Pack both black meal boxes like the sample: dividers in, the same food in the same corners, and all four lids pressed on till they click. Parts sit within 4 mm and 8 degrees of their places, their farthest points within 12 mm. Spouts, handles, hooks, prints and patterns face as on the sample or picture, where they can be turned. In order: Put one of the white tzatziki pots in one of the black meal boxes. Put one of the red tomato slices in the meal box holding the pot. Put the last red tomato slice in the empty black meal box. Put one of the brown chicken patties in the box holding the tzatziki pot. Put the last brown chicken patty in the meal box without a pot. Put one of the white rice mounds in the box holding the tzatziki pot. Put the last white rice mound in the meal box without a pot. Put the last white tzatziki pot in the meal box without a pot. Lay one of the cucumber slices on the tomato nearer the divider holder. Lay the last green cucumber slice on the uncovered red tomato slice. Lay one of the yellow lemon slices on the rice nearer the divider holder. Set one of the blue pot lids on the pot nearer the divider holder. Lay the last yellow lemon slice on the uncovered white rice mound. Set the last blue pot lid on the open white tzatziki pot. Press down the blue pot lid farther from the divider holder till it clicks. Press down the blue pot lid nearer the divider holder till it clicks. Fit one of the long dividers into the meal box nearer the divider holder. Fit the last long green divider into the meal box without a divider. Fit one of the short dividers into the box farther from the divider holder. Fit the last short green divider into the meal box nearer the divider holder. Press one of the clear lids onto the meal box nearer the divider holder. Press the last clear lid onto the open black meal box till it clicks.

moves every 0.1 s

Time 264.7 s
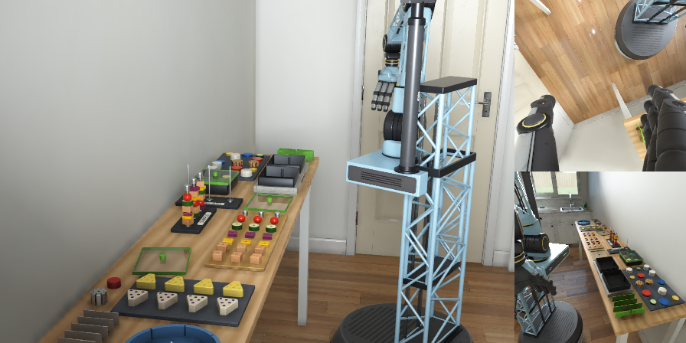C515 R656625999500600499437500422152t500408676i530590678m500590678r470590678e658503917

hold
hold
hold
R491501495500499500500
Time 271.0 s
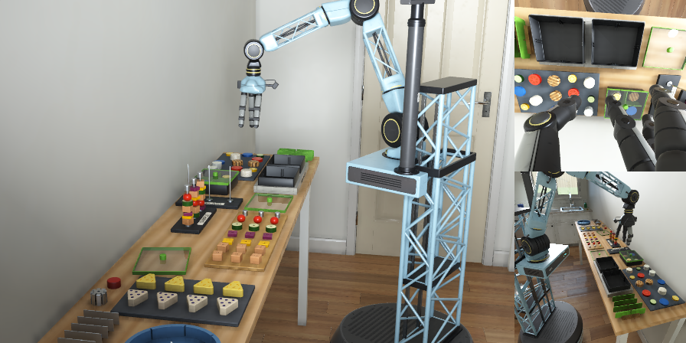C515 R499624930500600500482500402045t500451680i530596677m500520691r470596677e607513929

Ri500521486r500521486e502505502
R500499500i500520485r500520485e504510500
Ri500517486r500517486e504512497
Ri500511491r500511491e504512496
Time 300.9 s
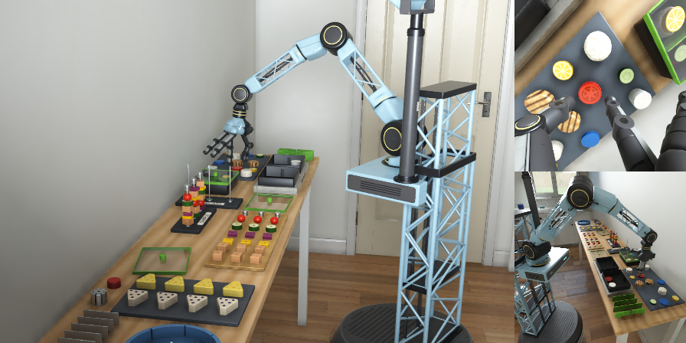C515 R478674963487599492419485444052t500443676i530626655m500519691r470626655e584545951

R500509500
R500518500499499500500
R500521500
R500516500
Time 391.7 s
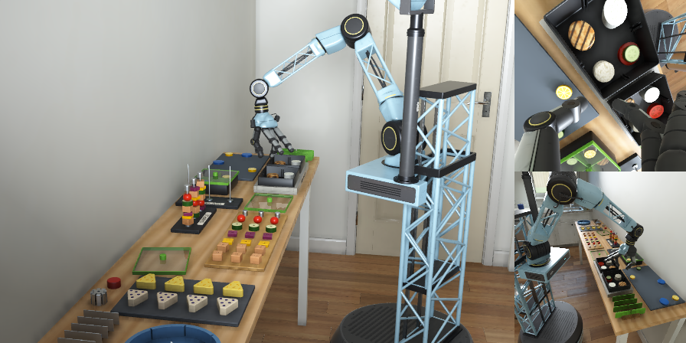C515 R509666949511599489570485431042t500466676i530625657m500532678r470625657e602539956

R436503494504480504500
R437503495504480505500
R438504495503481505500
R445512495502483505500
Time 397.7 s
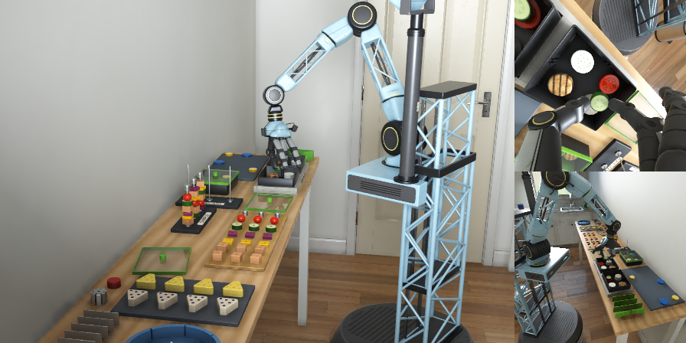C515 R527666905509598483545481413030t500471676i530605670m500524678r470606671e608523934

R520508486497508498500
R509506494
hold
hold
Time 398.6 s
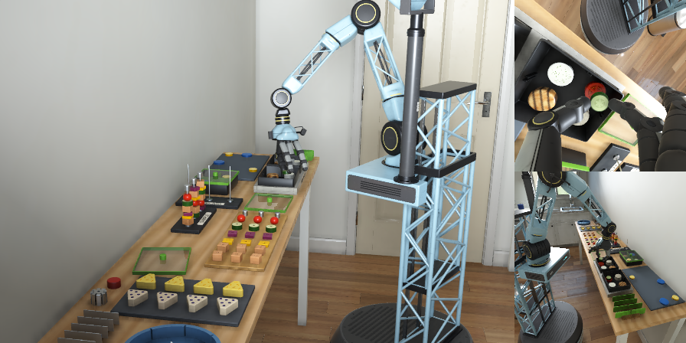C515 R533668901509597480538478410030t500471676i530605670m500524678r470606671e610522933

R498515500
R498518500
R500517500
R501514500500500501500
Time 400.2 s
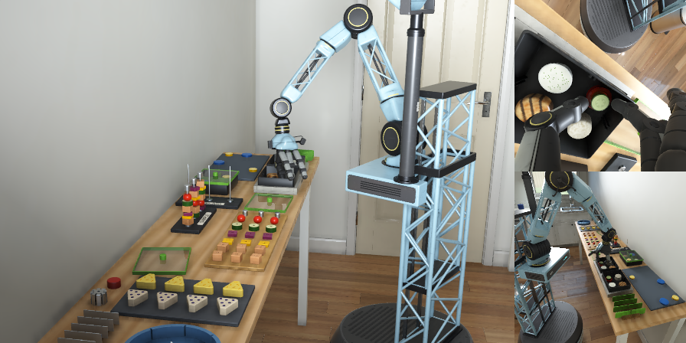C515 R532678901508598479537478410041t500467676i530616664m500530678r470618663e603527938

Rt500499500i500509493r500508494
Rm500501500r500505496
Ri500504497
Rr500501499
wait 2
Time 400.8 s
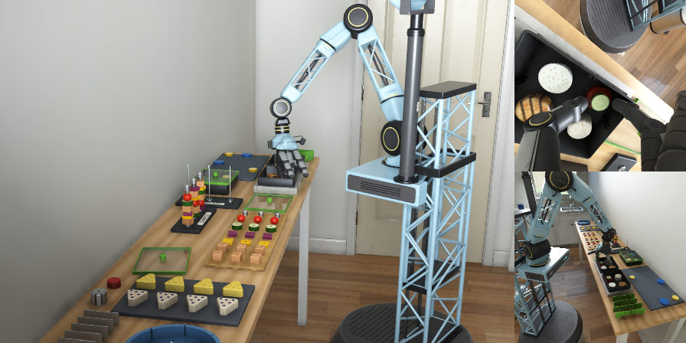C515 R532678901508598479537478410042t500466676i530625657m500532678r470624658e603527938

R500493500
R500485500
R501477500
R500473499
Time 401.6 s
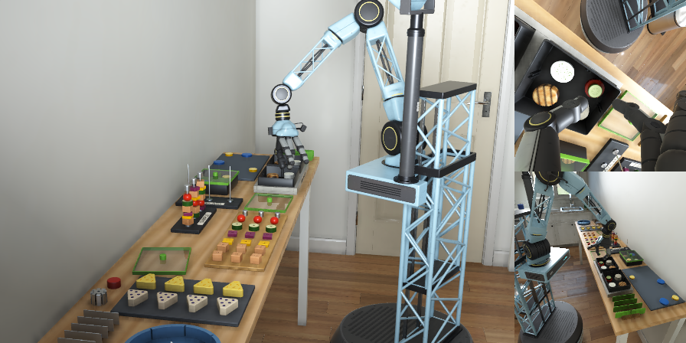C515 R532664901508598480537478410042t500466676i530625657m500532678r470624657e613521931

hold
hold
Rt500497501m500503501
Rt500483505m500517504
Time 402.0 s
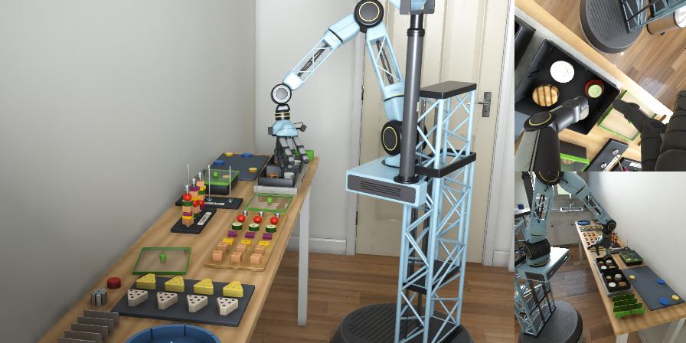C515 R532664901508598479537478410046t500465676i530625657m500534679r470624657e612521931

Rt500462505m500538504
Rt500450500m500549499
Rt500461497m500540495
Rm500523495
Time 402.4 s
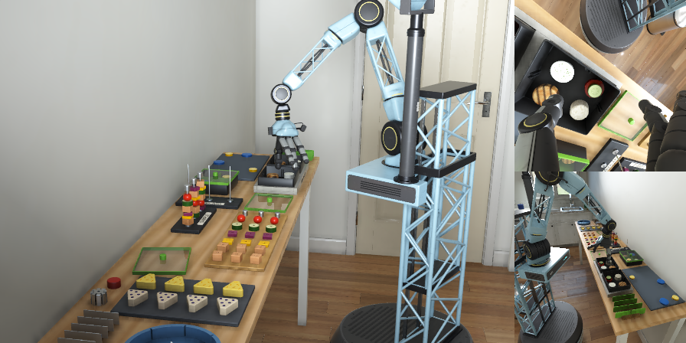C515 R532664901508598479537478410145t500417679i530625657m500585680r470624657e612521931

Rt500487496
hold
hold
R499500502500501500500t500501499m500496500
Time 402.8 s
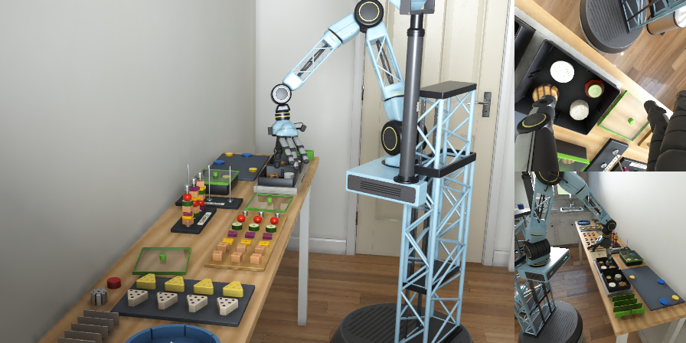C515 R532664901508598479537478410152t500409677i530625657m500590678r470624657e612521931

R497500505500502500500t500506499m500493500
R496500508500503500500t500509499m500491500
R495500509501503500500t500509499m500490499
R494500511501504501500t500509500m500490500
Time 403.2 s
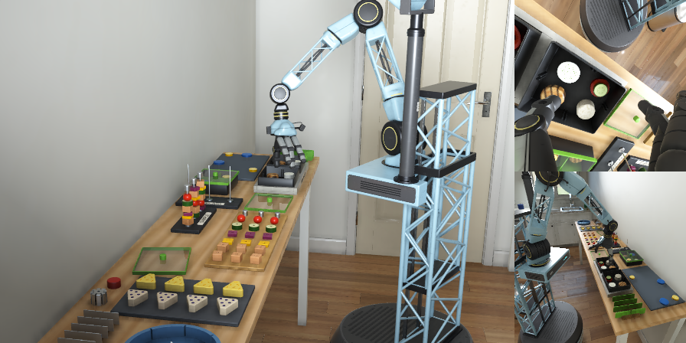C515 R530664905507598480533478408135t500419676i530625657m500577678r470624657e612521932

R493500513501505501500t500508500m500490500
R492500516502507500500t500507500m500490500
R490501518502507500500t500506500m500489500
R489501519502507501500t500507500m500489500
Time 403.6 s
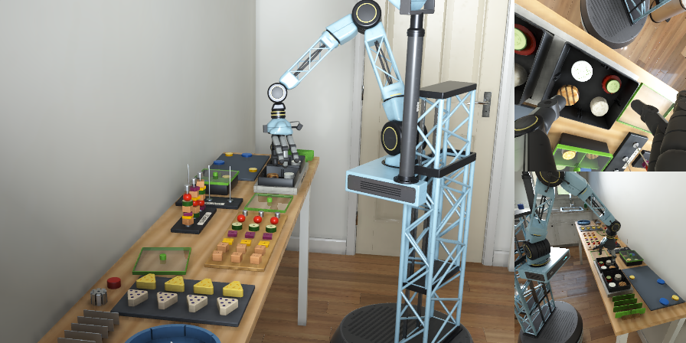C515 R526665912505598481524481405114t500428676i530625657m500564678r470624657e611522933

R489500521502508501500t500507500m500489500
R489500521502509501500t500508499m500489500
R489501521502509500500t500508499m500489500
R488501522503508500500t500509499m500489497
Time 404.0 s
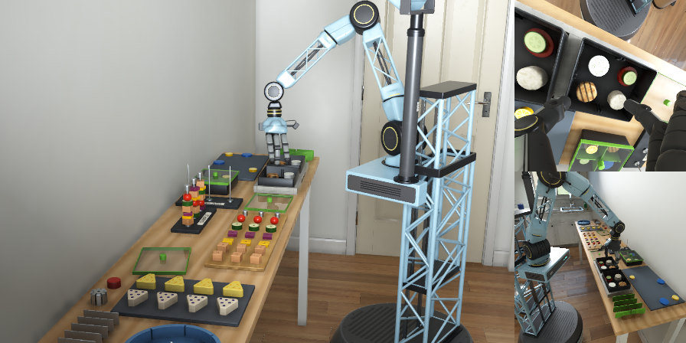C515 R521665921502599483511483402091t500436676i530625657m500551678r470624657e610523935

R488501522503508500500t500509500m500489492
R488500521502508501500t500509500m500489487
R489500521502509501500t500509500m500490485
R489500522503509500500t500509499m500496493
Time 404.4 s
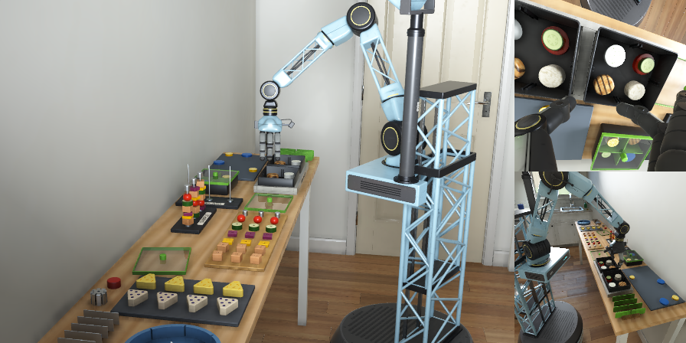C515 R516665931500599487498487401066t500446676i530625657m500535663r470624657e607525937

R488501521503508500500t500510494m500496495
R488501521502508500500t500511489
R489501521502508500500t500511485
R488500521503509500500t500507490m500499500
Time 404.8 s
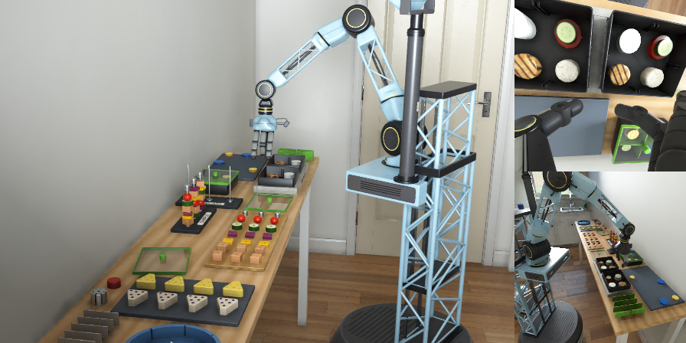C515 R510666940499599490486490402049t500461663i530625657m500533660r470624657e604527938

R488500521503509500500
R489501521502508500500t500501497
R489501522502508500500t500501498
R488500521502508500500t500501500m500499500
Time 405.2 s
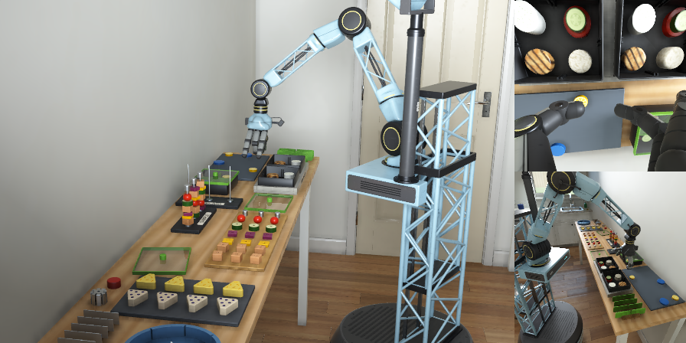C515 R505666950498600493473493404046t500464658i530625657m500533660r470624657e600529940

R488500521503509499500t500503502i500498501m500492497r500497502
R488502521503509499500t500500501i500500499m500500499r500500499
R488504520502508500500t500501499i500501499m500502500r500501499
R490509518502507500500
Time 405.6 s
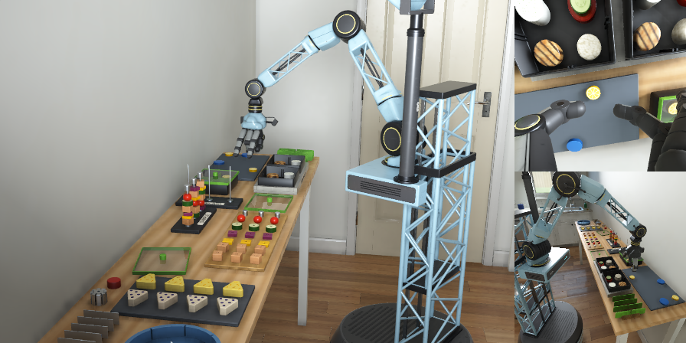C515 R500667959498600496461496408043t500465658i530625657m500531659r470624657e595532942

R493515515502505500500m500502501
R495519508501503500500
R498518504
R500517501
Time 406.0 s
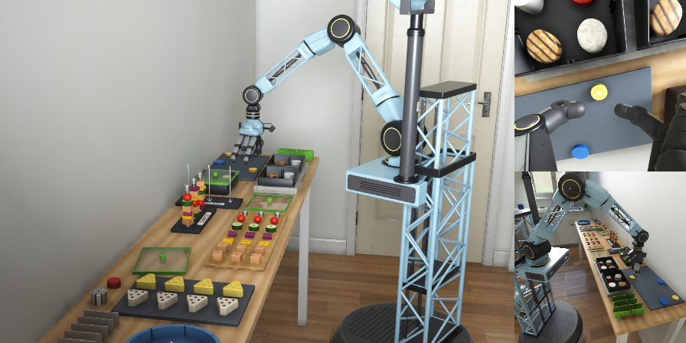C515 R498675962499600497457497410044t500465658i530625657m500532660r470624657e591537945

R500515500
R500513500
R500511500
R500507500
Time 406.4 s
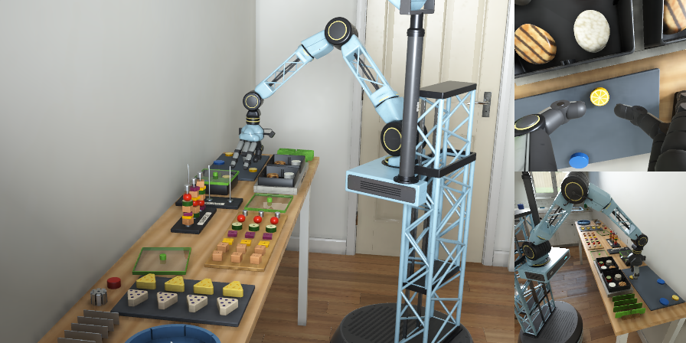C515 R498681962499600497457497410044t500465658i530625657m500532660r470624657e588539946

R500505500
hold
hold
hold
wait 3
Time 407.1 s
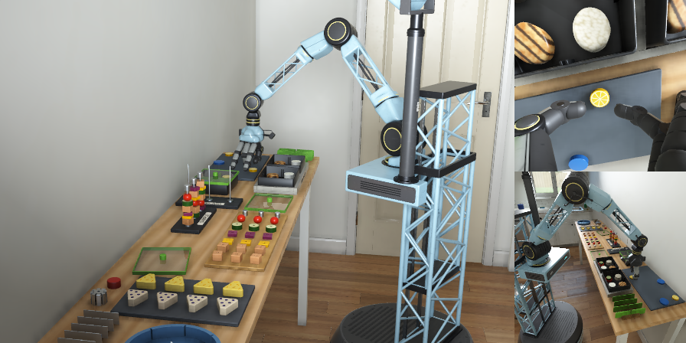C515 R498682962498600498457497410044t500465658i530625657m500532660r470624657e588540947

R502508499
R504515498500500499500
R503517499
R501513500
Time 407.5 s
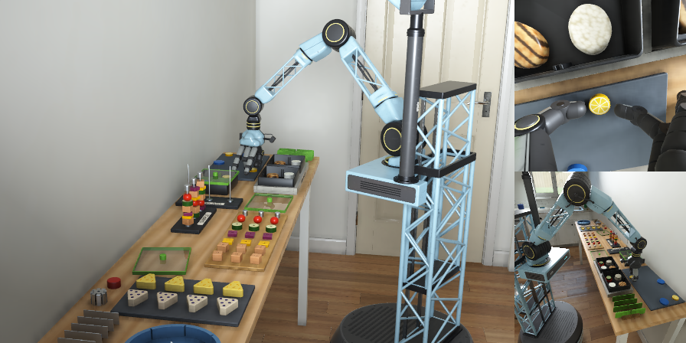C515 R499687962499600497457497410044t500465658i530625657m500532660r470624657e586542948

R501507500
R500502500
hold
hold
Rt500504500m500497500
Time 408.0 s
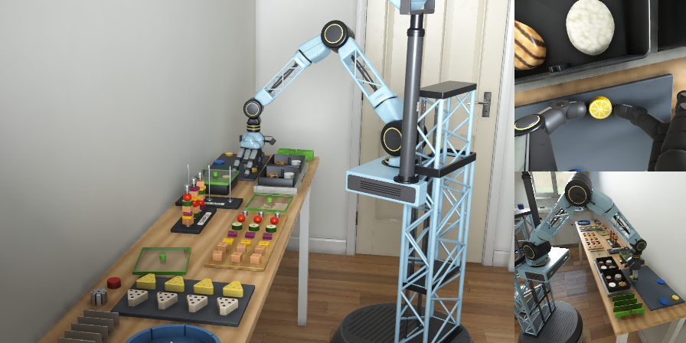C515 R499688962499600498457498410044t500466657i530625657m500532660r470624657e585543948

Rt500506500m500493500
Rm500495500
Rm500495500
Rt500498501m500500501
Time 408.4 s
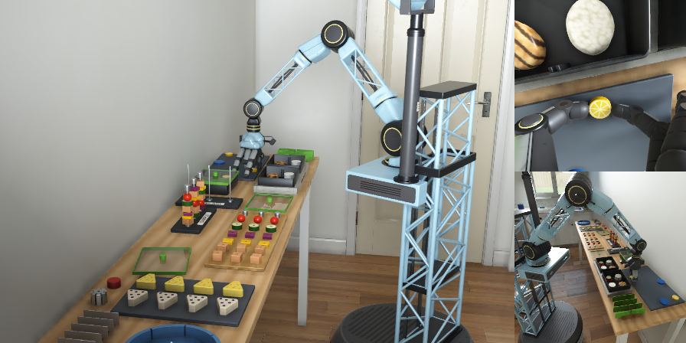C515 R499688962499600498457498410034t500470657i530625657m500527660r470624657e585543948

Rt500499500i500498502m500497499r500498502
Rt500500499i500493506m500496498r500493506
Rt500502499i500493506m500495498r500493506
Ri500492506r500492506
Ri500492506r500492506
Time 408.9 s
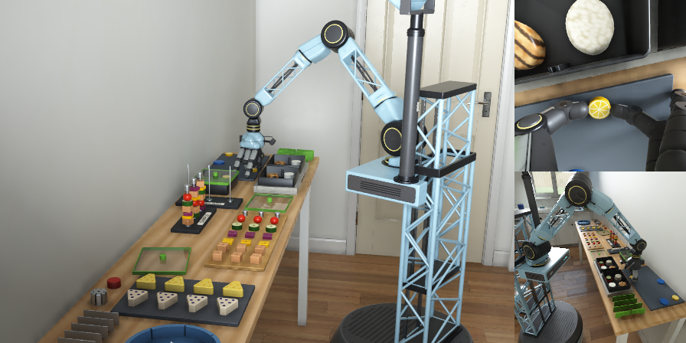C515 R499689962499600498457498410032t500470657i530617663m500525659r470617663e585543948

Rt500503500i500492506r500492506
Ri500492505r500492505
hold
R501499501
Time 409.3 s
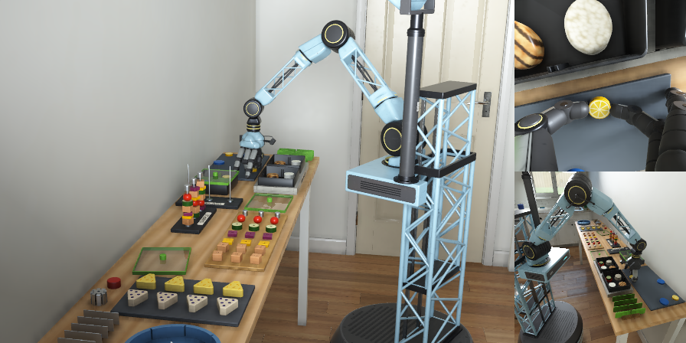C515 R499688961499600497457496410031t500470657i530612667m500525659r470612667e585543949

R501495501i500493504r500494504
R501491501
R500488501
R500490500
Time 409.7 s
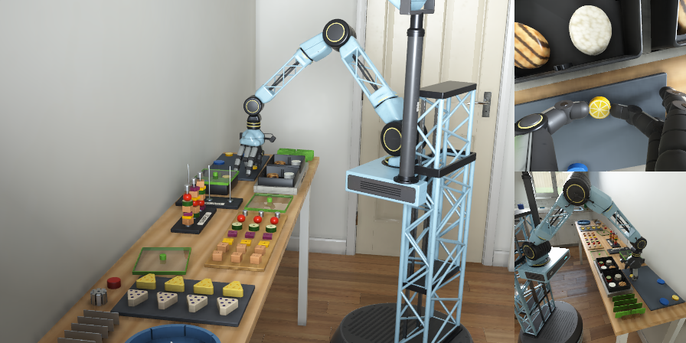C515 R499685962499600497457497410031t500470657i530606670m500525659r470606670e587541947

R501495500
hold
hold
R500493500
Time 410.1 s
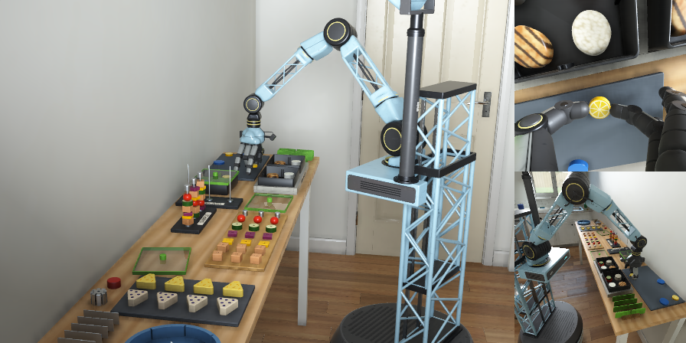C515 R499684962499600498457497410031t500470657i530605670m500525659r470606671e587540947

R500484500500501500500
R502472499
R508465497498503501500
R525473492494511504500
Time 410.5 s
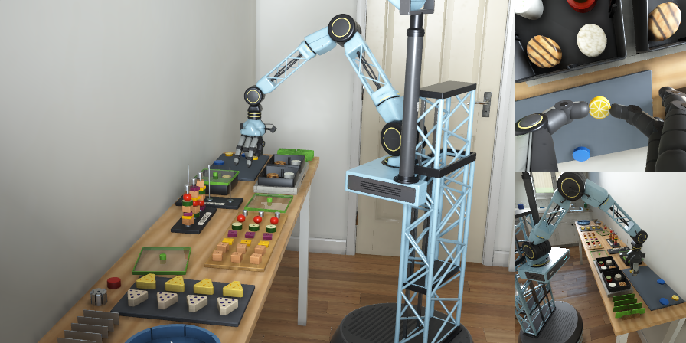C515 R500673961498600497455496411031t500470657i530605671m500525659r470606671e593535944

R542485488491518506500
R548494486490520507500
R546499486490520507500
R535506490492515506500
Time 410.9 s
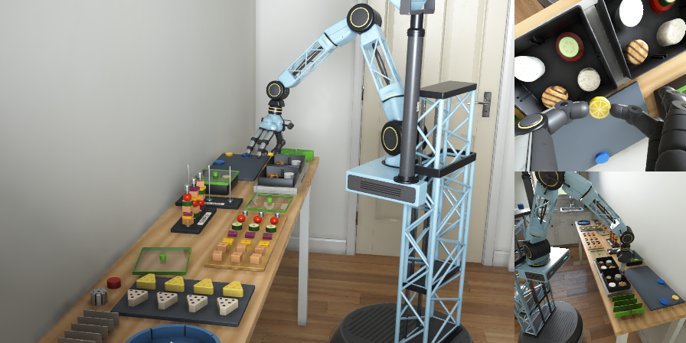C515 R519669955486598486433480428031t500471657i530605671m500525659r470606671e612525939

R522511494495509504500
R509511497497504501500
hold
R501501500
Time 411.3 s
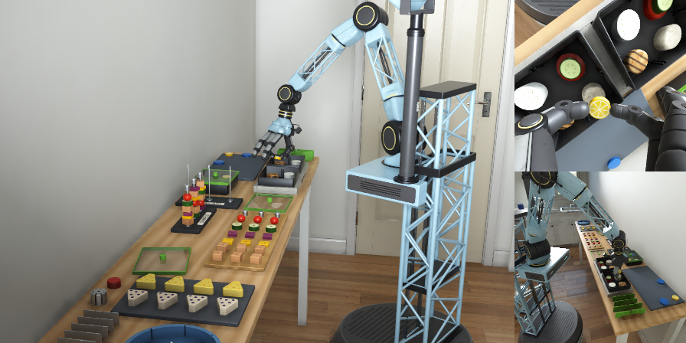C515 R524672953481597483428474435031t500471657i530605671m500525659r470606671e616524940

hold
hold
hold
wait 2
R500509500500501501500
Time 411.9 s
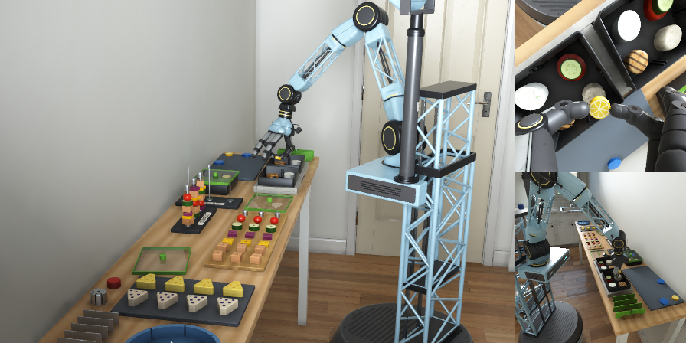C515 R524672954481597483428474435031t500471657i530605671m500525659r470606671e616524940

R500518501
R501518501t500503499m500497500
R500512501
R500506500
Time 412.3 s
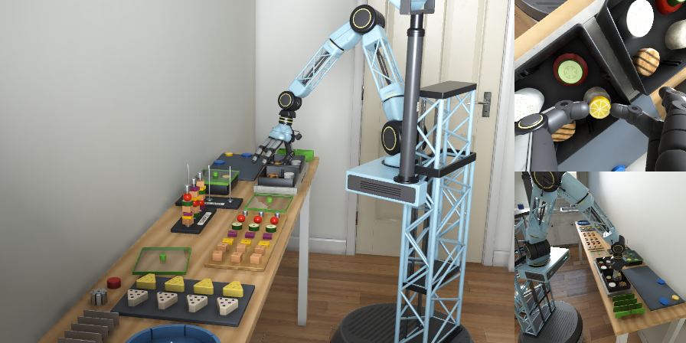C515 R525679954480597483428474436031t500471657i530605671m500526660r470606671e614527944

hold
hold
hold
Rt500501500m500499500
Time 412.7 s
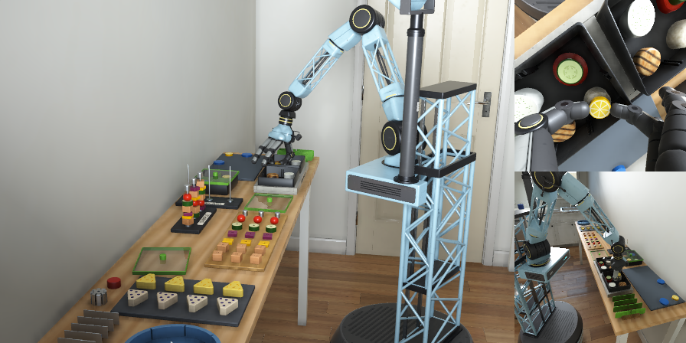C515 R524679954480597483428474436031t500471657i530605671m500526660r470606671e613527945

Rt500499500m500501500
hold
Rt500498500m500501500
hold
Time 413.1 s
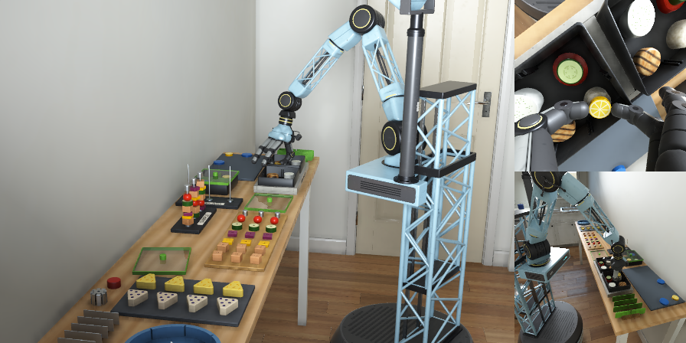C515 R524679954480597483428474436034t500470657i530605671m500527661r470606671e613527945

Rt500496500m500503500
Rt500496500m500504500
Ri500506496m500504499r500506496
Ri500512493r500512492
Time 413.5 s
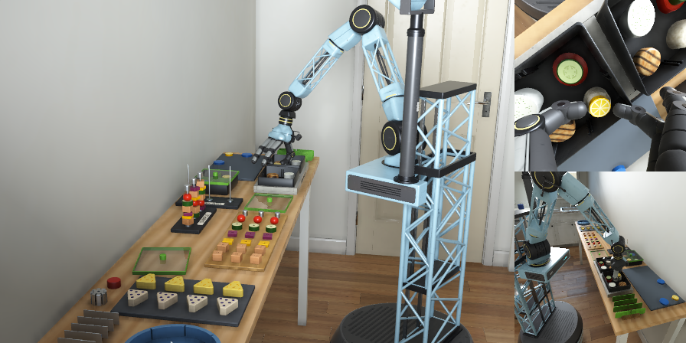C515 R524679954480597483428474436041t500466657i530608669m500531660r470609669e613527945

Rt500500501i500512492r500514490
Rt500500501i500511492r500511491
Ri500508494r500507494
Ri500506495r500505496
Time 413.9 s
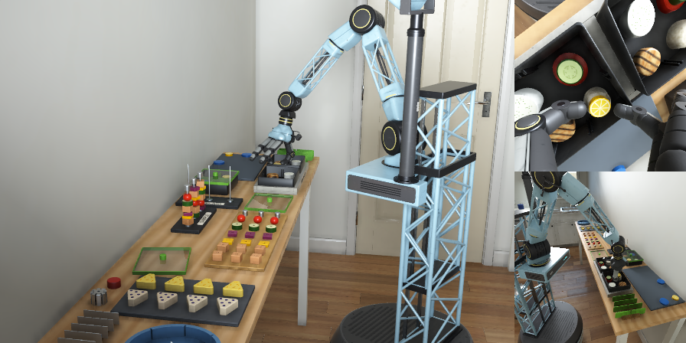C515 R524679954480597483428474436042t500466658i530623658m500532660r470622659e613527945

hold
Ri500502498
hold
R500498500
R500490500
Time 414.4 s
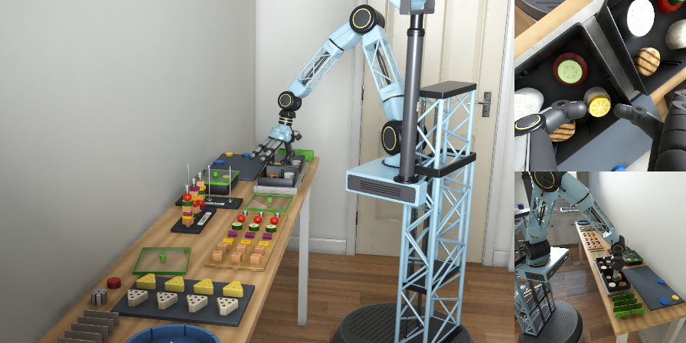C515 R524679954480597483428474436042t500466658i530622659m500532660r470625657e613527944

R500480502500501500500
R496473511501507499500
R490472523501514498500
R483483538502522496500
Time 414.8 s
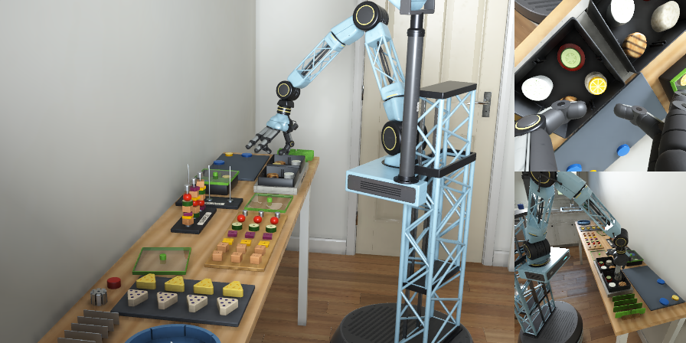C515 R521668961480597487418476447043t500466658i530622659m500532660r470625657e616523938

R478496549502528495500
R475503554502531494500
R476504555502532494500
R476503555502532494500
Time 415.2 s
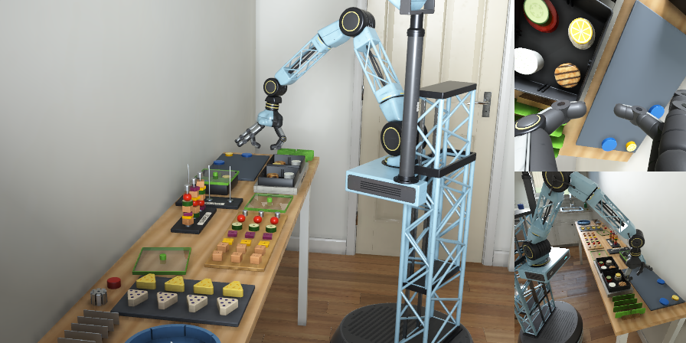C515 R511668985486599497402486490043t500466658i530622659m500532660r470625657e603528940

R475504555501532494500
R475504556501531494500
R475504556500531494500
R476504554499530495500
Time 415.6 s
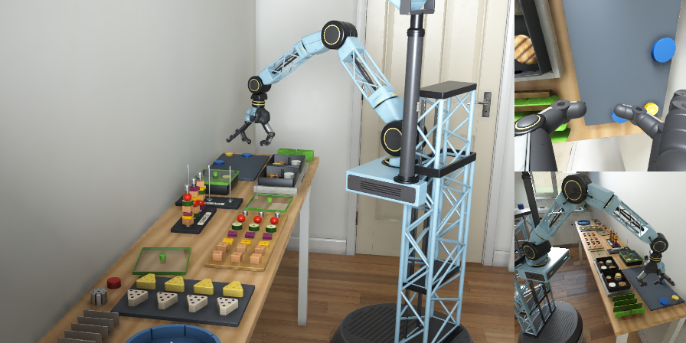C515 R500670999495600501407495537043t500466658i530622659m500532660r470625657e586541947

R477505551499529495500
R480512546498526496500
R483521538498522497500
R490525525499514498500
